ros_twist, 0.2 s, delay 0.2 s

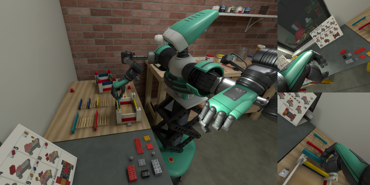R 494 -31 929, 8 -1 -100, 98 -17 9, 3, tips 15 38 124, 24 55 125, 6 56 125, -10 42 56, -22 41 51. L 336 476 1108, 0 0 -100, -100 1 0, 16, tips 15 -31 124, 24 -62 125, 6 -62 125, -10 -40 66, -22 -39 60. Base. Camera 651 649 1385, -34 -78 -52, -92 38 3

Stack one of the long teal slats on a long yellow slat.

right_twist: {linear: {x: -0.210, y: -0.014, z: -0.065}, angular: {x: 0.00, y: 0.02, z: 0.01}}
right_gripper: {position: 0.000}
right_thumb: {thumb_x: 0.000, thumb_y: 0.000, thumb_z: 0.000}
right_index: {index_x: 0.000, index_y: 0.000, index_z: 0.000}
right_middle: {middle_x: 0.000, middle_y: 0.000, middle_z: 0.000}
right_ring: {ring_x: 0.000, ring_y: 0.000, ring_z: 0.000}
right_little: {little_x: 0.000, little_y: 0.000, little_z: 0.000}
left_twist: {linear: {x: 0.000, y: 0.000, z: 0.000}, angular: {x: 0.00, y: 0.00, z: 0.00}}
left_gripper: {position: 0.016}
left_thumb: {thumb_x: 0.000, thumb_y: 0.000, thumb_z: 0.000}
left_index: {index_x: 0.000, index_y: 0.000, index_z: 0.000}
left_middle: {middle_x: 0.000, middle_y: 0.000, middle_z: 0.000}
left_ring: {ring_x: 0.000, ring_y: 0.000, ring_z: 0.000}
left_little: {little_x: 0.000, little_y: 0.000, little_z: 0.000}
cmd_vel: {linear: {x: 0.000, y: 0.000}, angular: {z: 0.00}}
